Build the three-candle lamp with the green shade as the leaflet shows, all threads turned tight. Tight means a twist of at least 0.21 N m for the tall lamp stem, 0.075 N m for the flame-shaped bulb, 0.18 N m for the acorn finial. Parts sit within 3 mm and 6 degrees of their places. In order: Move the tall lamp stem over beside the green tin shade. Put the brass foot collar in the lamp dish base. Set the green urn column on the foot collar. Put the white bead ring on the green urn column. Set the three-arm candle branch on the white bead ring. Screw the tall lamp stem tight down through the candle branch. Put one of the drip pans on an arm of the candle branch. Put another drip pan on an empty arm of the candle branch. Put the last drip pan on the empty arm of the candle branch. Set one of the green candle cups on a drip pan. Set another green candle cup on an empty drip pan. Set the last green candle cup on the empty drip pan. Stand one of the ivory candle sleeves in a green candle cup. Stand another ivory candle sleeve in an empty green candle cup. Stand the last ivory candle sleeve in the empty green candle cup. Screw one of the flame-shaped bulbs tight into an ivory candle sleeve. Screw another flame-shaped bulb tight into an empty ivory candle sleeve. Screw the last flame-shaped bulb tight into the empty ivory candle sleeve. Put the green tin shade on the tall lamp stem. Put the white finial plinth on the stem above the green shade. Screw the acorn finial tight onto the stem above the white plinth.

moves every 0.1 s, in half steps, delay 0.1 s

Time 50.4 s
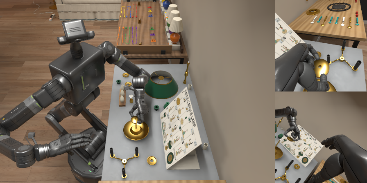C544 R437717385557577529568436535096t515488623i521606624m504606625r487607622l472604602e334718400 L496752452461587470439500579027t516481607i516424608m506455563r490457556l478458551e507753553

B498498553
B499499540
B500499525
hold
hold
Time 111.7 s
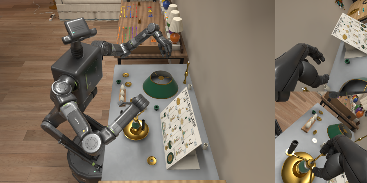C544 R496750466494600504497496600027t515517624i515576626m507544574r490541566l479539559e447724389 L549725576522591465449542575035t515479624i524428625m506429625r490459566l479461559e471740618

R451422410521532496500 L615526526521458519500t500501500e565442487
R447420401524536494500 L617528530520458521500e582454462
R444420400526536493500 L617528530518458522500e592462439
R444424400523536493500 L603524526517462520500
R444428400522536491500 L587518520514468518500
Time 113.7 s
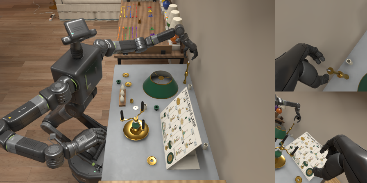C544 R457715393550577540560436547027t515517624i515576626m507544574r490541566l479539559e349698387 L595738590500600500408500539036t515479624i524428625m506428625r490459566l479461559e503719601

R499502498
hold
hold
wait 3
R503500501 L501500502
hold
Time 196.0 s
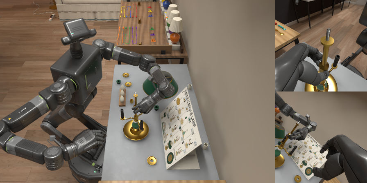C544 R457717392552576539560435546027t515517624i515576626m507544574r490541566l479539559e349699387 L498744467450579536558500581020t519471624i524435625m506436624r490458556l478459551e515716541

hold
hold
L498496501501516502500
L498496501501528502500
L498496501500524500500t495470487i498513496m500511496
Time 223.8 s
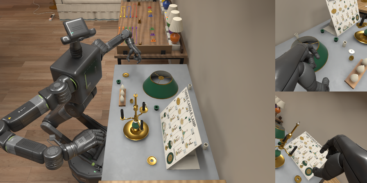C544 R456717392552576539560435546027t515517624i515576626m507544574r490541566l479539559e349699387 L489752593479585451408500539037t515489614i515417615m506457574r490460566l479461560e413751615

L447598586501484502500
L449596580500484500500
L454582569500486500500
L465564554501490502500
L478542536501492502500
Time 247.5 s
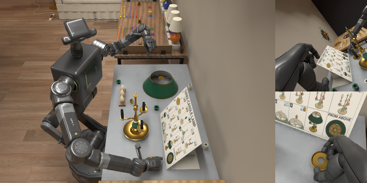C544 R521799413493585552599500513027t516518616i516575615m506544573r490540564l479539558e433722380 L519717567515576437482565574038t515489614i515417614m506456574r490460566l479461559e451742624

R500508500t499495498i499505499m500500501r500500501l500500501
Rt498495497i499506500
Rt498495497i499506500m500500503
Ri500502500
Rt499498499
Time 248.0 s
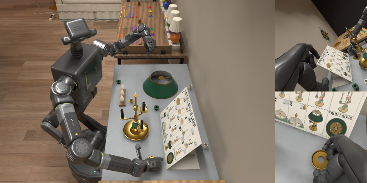C544 R521801413493585552599500513038t515510613i515583614m506543574r490540566l478539559e433723381 L519717567515576437482565574038t515489614i515417614m506456574r490460566l479461559e451742624

R498502501t501506493i501495493
R498504501501502502500t502507494
R499504503i501495495
R499504503499498498500t501501500i500499500
Rt499502500i500497500m500500499
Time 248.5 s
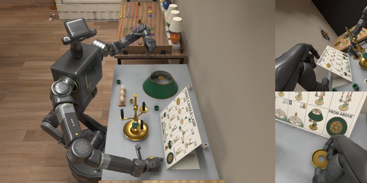C544 R520802414493585553599501513030t516516607i516579608m506543574r490540566l478539559e433724381 L519717567515576437482565574038t515489614i515417614m506456574r490460566l479461559e451742624

R498502501500500500500t499504500i500496500m500500497r500500498l501500498
R498502501501502502500r500500497
Rm500500497l501500497
Rm500500497r500500497
R499504498500498500500m500500497r500500497l500500498
hold
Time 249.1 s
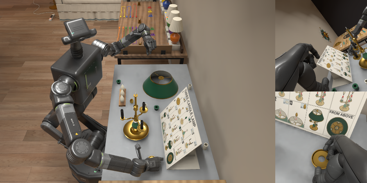C544 R521801414493585553599500513030t516516608i516578608m506544570r490540563l479539557e433724381 L519717567515576437482565574038t515489614i515417614m506456574r490460566l479461559e451742624

hold
Rm500500499r499501499l500501499
Re495510503
Re488520504
Re485528506
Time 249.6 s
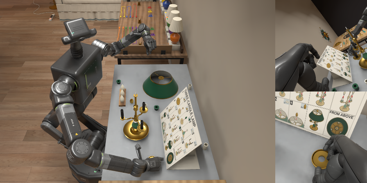C544 R521801414493585552599500513030t516516608i516578608m506544568r490541560l478540555e433725381 L519717567515576437482565574038t515489614i515417614m506456574r490460566l479461559e451742624

Re483532506
Re484534508
R498504501e483536511
Re484536513
Re485536514
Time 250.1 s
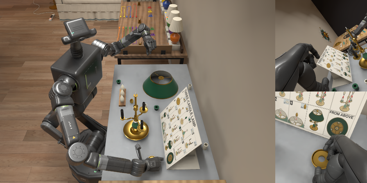C544 R521801414493585552599500513030t516516608i516578608m506544568r490541560l478540554e429732383 L519717567515576437482565574038t515489614i515417614m506456574r490460566l479461559e451742624

Re486538516
Re487538518
Re489538522
Re491536522
R497504499
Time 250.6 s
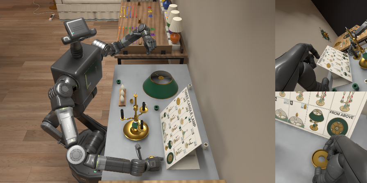C544 R521801414493585553599500513030t516516608i516578608m506544568r490541560l478540554e426742387 L519717567515576437482565574038t515489614i515417614m506456574r490460566l479461559e451742624

hold
hold
R497498499
R497490499
R498470501
R500450500t499505499i501495499m500501499r500501499l500500499
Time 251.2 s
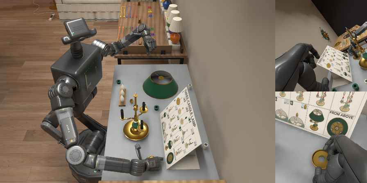C544 R520801414493585552599500513030t516516608i516578609m506544568r490541560l478540554e425744388 L519717567515576437482565574038t515489614i515417614m506456574r490460566l479461559e451742624

R499440498
R499442498t500506498i501494498m500500497r500501498l500501498
R499458498
R500476500i501493498m500500497r500501498l501501498
hold
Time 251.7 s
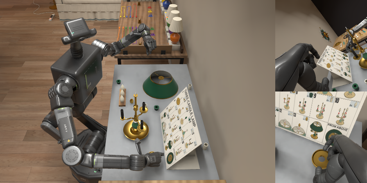C544 R520788414493585552599500513030t515517607i516579609m506544565r490542558l478541553e423739384 L519717567515576437482565574038t515489614i515417614m506456574r490460566l479461559e451742624

hold
hold
B497499500
R500498500 B487495500
B473490500
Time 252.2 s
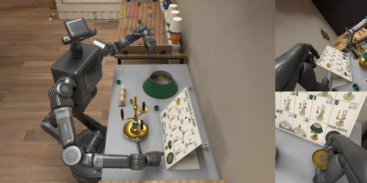C544 R520787414493585552599500513030t515517607i516579609m506544563r490543557l479542552e423738384 L519717567515576437482565574038t515489614i515417614m506456574r490460566l479461559e450742624

B460486501
B451483501
B446482501
B447482501
B451483501
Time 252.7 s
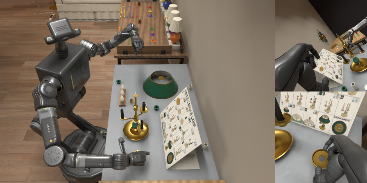C544 R496787414493585552599500514030t515517607i516579609m506544563r490543557l479542552e399738384 L494716567516576437482565574038t515489614i515417614m506456574r490460566l479461559e427743624

B460486500
B471490500
B486495500
hold
hold
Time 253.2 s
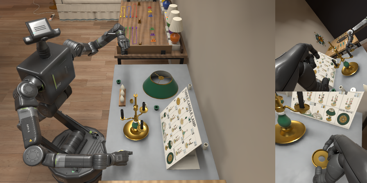C544 R476787414493585553599500514030t515517607i516579609m506544563r490543557l479542552e380739384 L473716567516576437482565574038t515489614i515417614m506456574r490460566l479461559e406742624

hold
hold
hold
hold
hold
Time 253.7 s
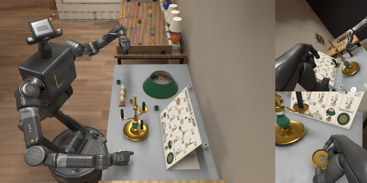C544 R477787415493585552599500514030t515517607i516579609m506544563r490543557l479542552e380738384 L475717567515576437482565574038t515489614i515417614m506456574r490460566l479461559e407742624

hold
R500496504500504500500
R497488513500508500500
R496472531500520500500
R494454550500534500500
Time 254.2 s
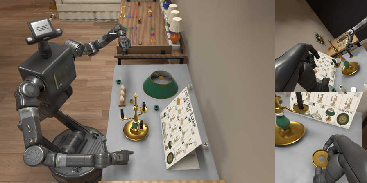C544 R477786416494585553599500511030t515517607i516579609m506544563r490543557l479542552e379738383 L475717567515576437482565574038t515489614i515417614m506456574r490460566l479461559e407742624

R491444565500542500500e472488485
R491440570500544500500e482500496
R493438573500546500500
R493432582500552500500
R495424590502558499500
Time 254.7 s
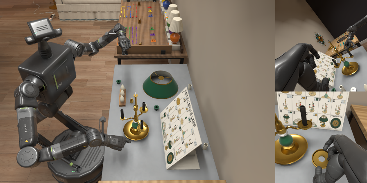C544 R476773432512585551597500476030t515517607i516579609m506544563r490543557l479542552e374737381 L475717567515576437482565574038t515489614i515417614m506456574r490460566l479461559e407742624

R494420593502562499500
R495418595500562500500
R496428583500556500500
R496440567500546500500
R495462543500530500500
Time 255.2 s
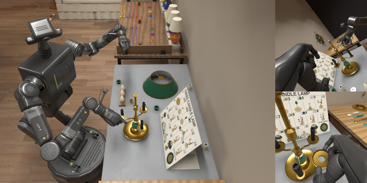C544 R475754453535585540575500434030t515517607i516579609m506544563r490543557l479542552e395747398 L475717567515576437482565574038t515489614i515417614m506456574r490460566l479461559e407742624

R498480521499514503500
R498494505
hold
R500500500500500500500
hold
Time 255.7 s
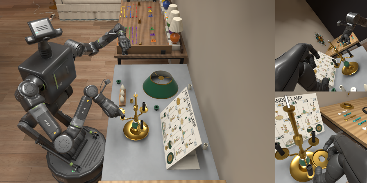C544 R474747461542585532561500421030t515517607i516579609m506544563r490543557l479542552e405747407 L475717567515576437482565574038t515489614i515417614m506456574r490460566l479461559e407742624

hold
R500500500
R500500504
R500500509
R501500511
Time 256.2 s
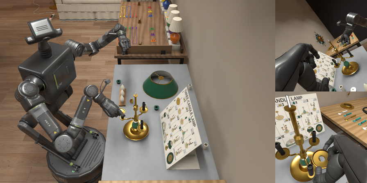C544 R474747462542585532561500421030t515517607i516579609m506544563r490543557l479542552e405747407 L475717567515576437482565574038t515489614i515417614m506456574r490460566l479461559e407742624

R503500510e510494506
R503500510
R502500508
R502502508
R502502508
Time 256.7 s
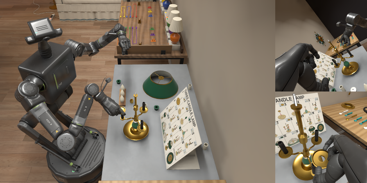C544 R475748465542585532561500421030t515517607i516579609m506544563r490543557l479542552e407747409 L475717567515576437482565574038t515489614i515417614m506456574r490460566l479461559e407742624

R501502511498500501500
R500502509
R502500508
R501500506
R501502506
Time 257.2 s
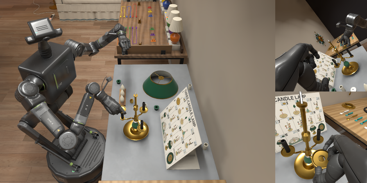C544 R476749468542585531561499421030t515517607i516579609m506544563r490543557l479542552e409747412 L475717568515576437482565574038t515489614i515417614m506456574r490460566l479461559e407742624

R501504506
R501504506
R501502506
R501502506
R500502504
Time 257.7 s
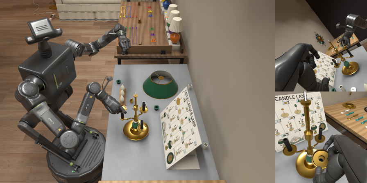C544 R476750470542585531561499421030t515517607i516579609m506544563r490543557l479542552e409748413 L475717567515576437482565574038t515489614i515417614m506456574r490460566l479461559e407742624

R500504500
R499504498
R499504498
R499502498
R501502497
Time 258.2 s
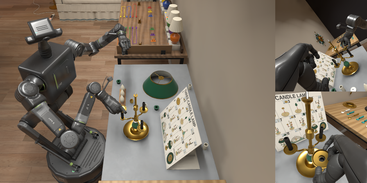C544 R476751471542585531561499421030t515517607i516579609m506544563r490543557l479542552e409748414 L475717567515576437482565574038t515489614i515417614m506456574r490460566l479461559e407742624

R501504497
R499504498
R499504498
R499502498
R499502498
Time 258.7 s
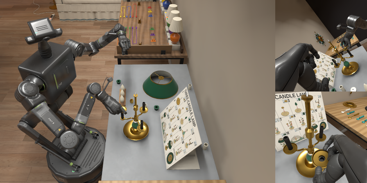C544 R476752471542585531561499421030t515517607i516579609m506544563r490543557l479542552e409749414 L475717567515576437482565574038t515489614i515417614m506456574r490460566l479461559e407742624

R499504498
R499506498
R499506498
R499504498
hold
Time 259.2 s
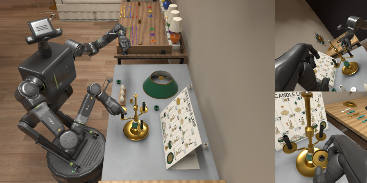C544 R476753471542585531561499421030t515517607i516579609m506544563r490543557l479542552e408749414 L475717567515576437482565574038t515489613i515417614m506456574r490460566l479461559e407742624

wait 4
R498498496
hold
hold
hold
R501500497
R501502497
R499508498
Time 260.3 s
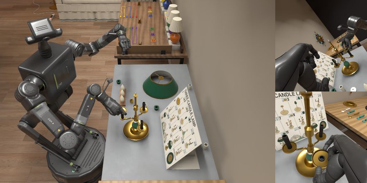C544 R476754470542585531561499421030t515517607i516579609m506544563r490543557l479542552e408749413 L475717567515576437482565574038t515489614i515417614m506456574r490460566l479461559e407742624

R499514498
R499522498e494504496
R499528498
R499532498
R499534498
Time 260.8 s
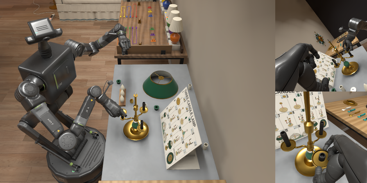C544 R476759470542585531561499421030t515517607i516579609m506544563r490543557l479542552e406751413 L475717567515576437482565574038t515489614i515417614m506456574r490460566l479461559e407742624

R501532497
R499530498
R499526498
R499522498
R499518498
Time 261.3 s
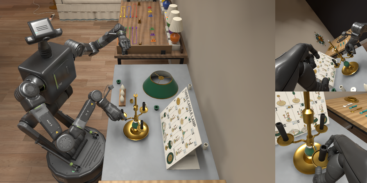C544 R476767471542585531561499421030t515517607i516579609m506544563r490543557l479542552e402754412 L475717567515576437482565574038t515489614i515417614m506456574r490460566l479461559e407742624

R499512498
R501504497e503496496
Rt501505499m500501499r500500499l500500499
hold
R499500498
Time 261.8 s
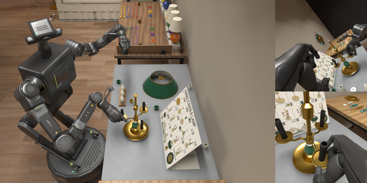C544 R476770470542585531561499421030t516517607i516579608m506545563r490543557l479542551e401754412 L475717568515576437482565574038t515489613i515417614m506456574r490460566l479461559e407742624

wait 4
R500502500
hold
hold
R499500498t499505499i500495499
R496498497t500502500i500498500
R496496497t500499501i500500501
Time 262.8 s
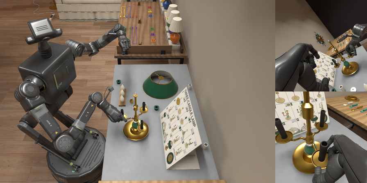C544 R476770470542585531561499421031t517516608i516579608m506545562r490543556l478542551e401755412 L475717567515576437482565574038t515489614i515417614m506456574r490460566l479461559e407742624

R496494497t500498502i500501502
R498494496t500497504i500503504
Rt499497504i499504505m500499502r500499501l500499501
Rt499498503m500499505r500499504
Rt499498502m500499506l500499504
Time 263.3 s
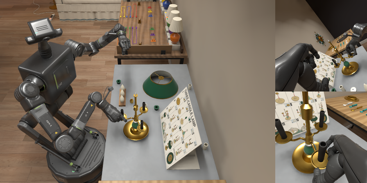C544 R476769470542585531561499421036t516513612i515582613m506545564r490542557l478541551e401754412 L475717567515576437482565574038t515489614i515417614m506456574r490460566l479461559e407742624

Rm500500506r500499507
R499496498m500500506l501499506 L501500497t500504506i500498507
R499492498m500500505r500499505 L504502494502498499500t500504507
R499476498r500500502l501499504 L511514487505492502500i500496506
R499452498r500500501l500500502 L525530474508486503500
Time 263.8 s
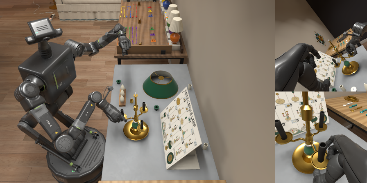C544 R476768470542585531561499421037t515511613i515583614m506544573r490540565l479539558e401754412 L476717567516577438481564575043t515493619i515414621m506456574r490460566l479461559e407742624

R500424500m500500501r500500501l500500501e537472506 L540548459513476504500
R502402499e550460510 L557568446520468508500
R500388496498498501500e555452510 L570582435523460510500t500501501
R499384489498496501500e553444507 L576590429524456512500
R495390478496492500500e542436490 L573584431522458511500t500501500
